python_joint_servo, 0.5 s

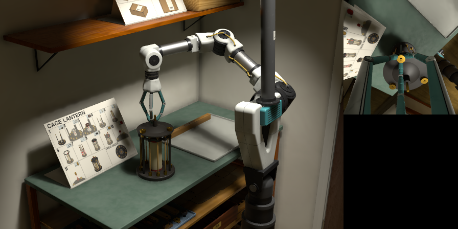R joints 123 16 -111 81 -62 83 54, 543 42 232, 0 0 -100, -100 -7 0, 17, tips 0 -15 198, 15 7 199, -11 7 199. Torso joints 299. Base. Camera -777 1592 1108, 57 -73 -38, -79 -61 0
arm.servo_j([2.138, 0.281, -1.938, 1.415, -1.075, 1.443, 0.946])
arm.gripper.move(0.017)
arm.move_thumb(0.000, -0.015, 0.198)
arm.move_index(0.015, 0.007, 0.199)
arm.move_middle(-0.011, 0.007, 0.199)
torso.move(0.299)
base.move(0.000, 0.000, 0.000)

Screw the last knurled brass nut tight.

arm.servo_j([2.170, 0.279, -1.983, 1.426, -1.035, 1.411, 1.350])
arm.gripper.move(0.022)
arm.move_thumb(0.000, 0.009, 0.188)
arm.move_index(-0.021, -0.009, 0.183)
arm.move_middle(0.019, -0.010, 0.184)
